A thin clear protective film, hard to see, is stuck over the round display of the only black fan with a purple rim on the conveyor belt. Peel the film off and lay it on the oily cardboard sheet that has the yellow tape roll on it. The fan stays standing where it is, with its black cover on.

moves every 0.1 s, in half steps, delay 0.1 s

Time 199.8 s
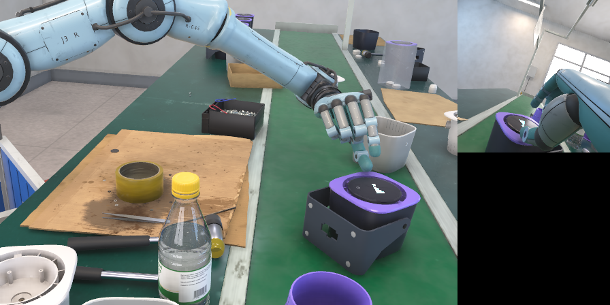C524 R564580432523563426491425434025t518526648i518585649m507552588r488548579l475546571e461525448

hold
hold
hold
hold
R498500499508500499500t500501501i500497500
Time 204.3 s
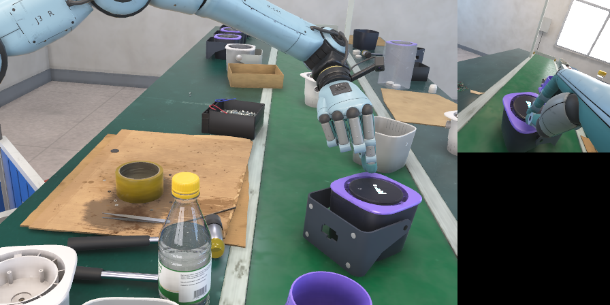C524 R564584432528588462484465408000t518550646i520561649m507554575r488551567l474550561e455513439

hold
hold
hold
hold
Rt509545472i513448461
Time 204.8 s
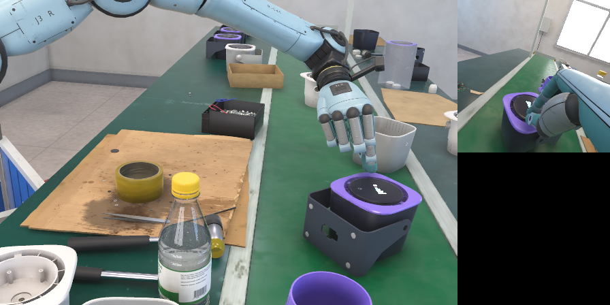C524 R564584432528588462484465408000t518550646i520561649m507554575r488551567l474550561e455513439

hold
hold
hold
hold
hold
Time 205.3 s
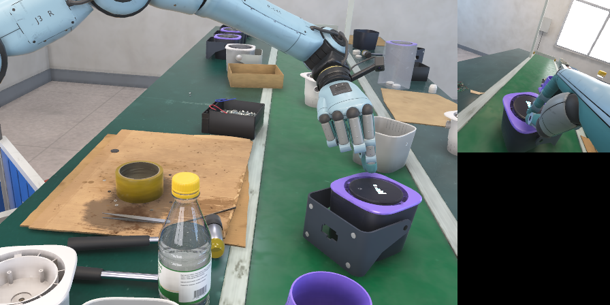C524 R564584432528588462484465408000t518550646i520561649m507554575r488551567l474550561e455513439

hold
hold
hold
hold
hold
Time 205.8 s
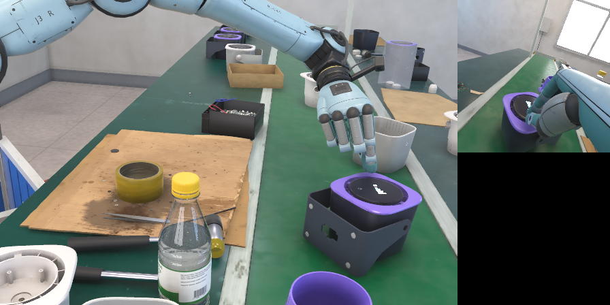C524 R564584432528588462484465408000t518550646i520561649m507554575r488551567l474550561e455513439

hold
hold
hold
hold
hold
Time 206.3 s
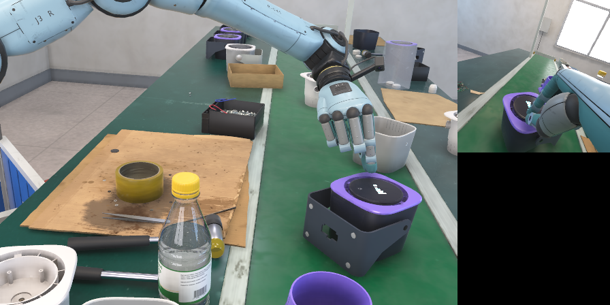C524 R564584432528588462484465408000t518550646i520561649m507554575r488551567l474550561e455513439

hold
hold
hold
Rt508544473i513447460
hold
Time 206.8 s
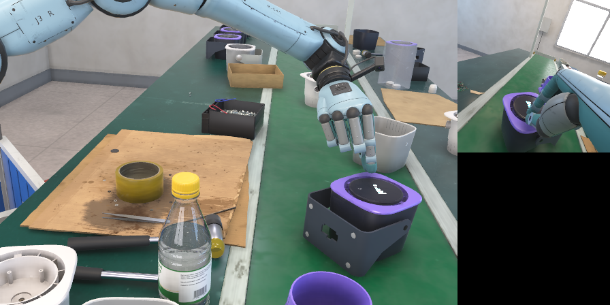C524 R564584432528588462484465408000t518550646i520561649m507554575r488551567l474550561e455513439

hold
hold
hold
hold
hold
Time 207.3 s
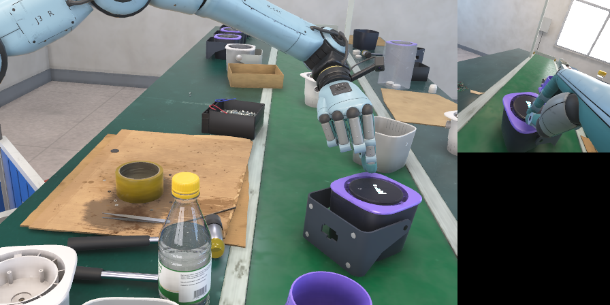C524 R564584432528588462484465408000t518550646i520561649m507554575r488551567l474550561e455513439

hold
hold
hold
R500498500
R500496500
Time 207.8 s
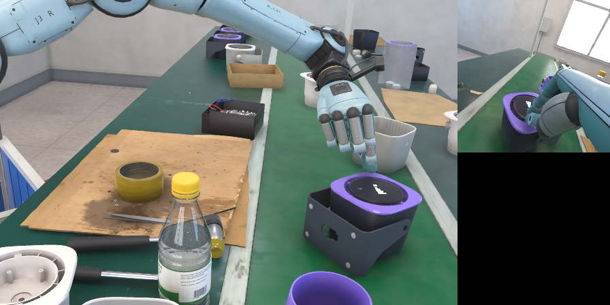C524 R564584432528588462484465408000t518550646i520561649m507554575r488551567l474550561e455513439

R500494500
R500494500
R500494500
hold
hold
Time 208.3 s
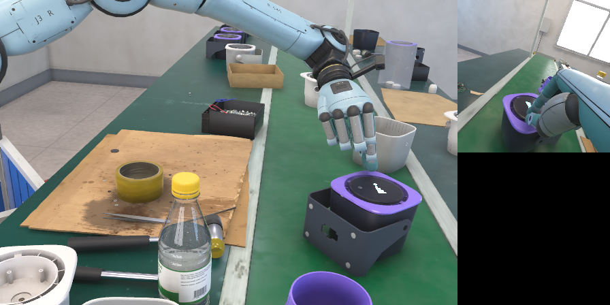C524 R564583432528588462484465408000t518550646i520561649m507554575r488551567l474550561e455513439

hold
hold
hold
hold
hold
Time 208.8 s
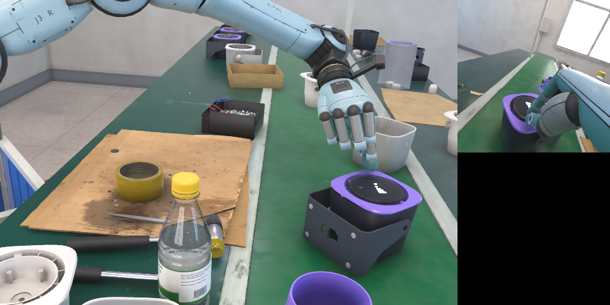C524 R564583432528588462484465408000t518550646i520561649m507554575r488551567l474550561e455513439

hold
hold
hold
Rt509543474
hold
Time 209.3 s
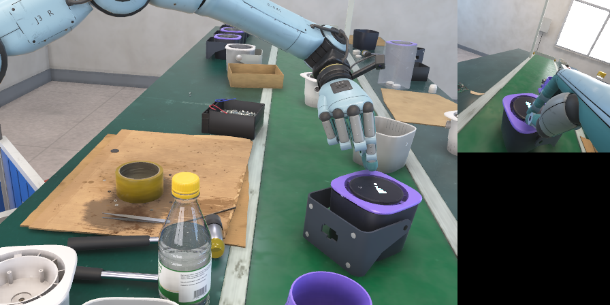C524 R564583432528588462484465408000t518550646i520561649m507554575r488551567l474550561e455513439

hold
hold
hold
hold
hold
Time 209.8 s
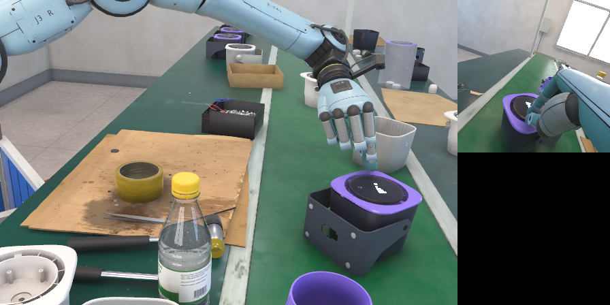C524 R564583432528588462484465408000t518550646i520561649m507554575r488551567l474550561e455513439

Ri514447459
hold
hold
hold
hold
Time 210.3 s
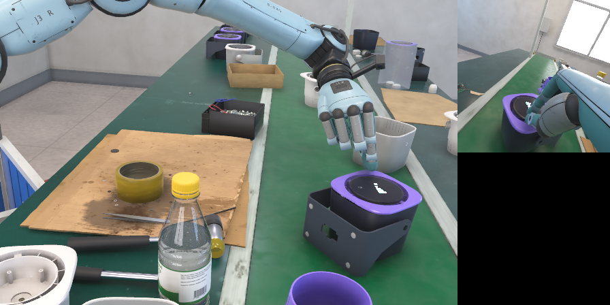C524 R564583432528588462484465408000t518550646i520561649m507554575r488551567l474550561e455513439

hold
hold
hold
hold
hold
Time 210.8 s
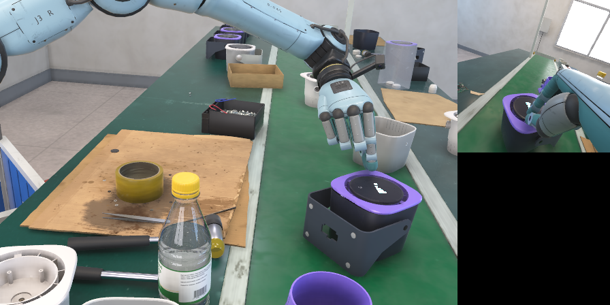C524 R564583432528588462484465408000t518550646i520561649m507554575r488551567l474550561e455513439

hold
hold
hold
hold
hold
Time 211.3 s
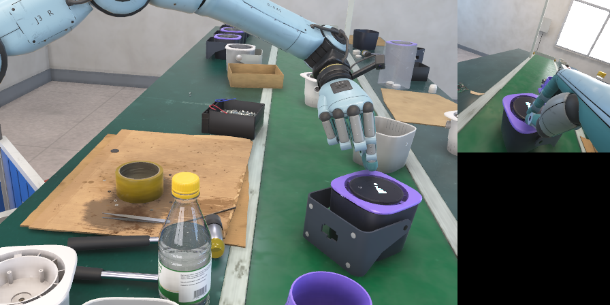C524 R564583432528588462484465408000t518550646i520561649m507554575r488551567l474550561e455513439

hold
hold
hold
hold
hold
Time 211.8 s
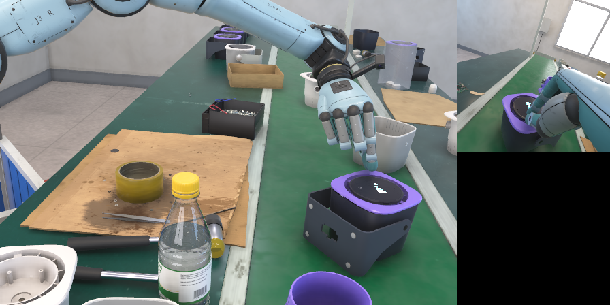C524 R564583432528588462484465408000t518550646i520561649m507554575r488551567l474550561e455513439

hold
Rt509543475i514446458
hold
hold
hold
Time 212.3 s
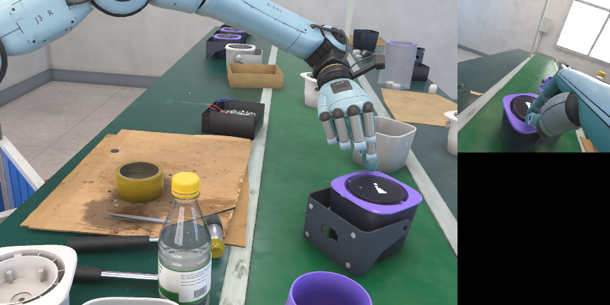C524 R564583432528588462484465408000t518550646i520561649m507554575r488551567l474550561e455513439

hold
hold
hold
hold
hold
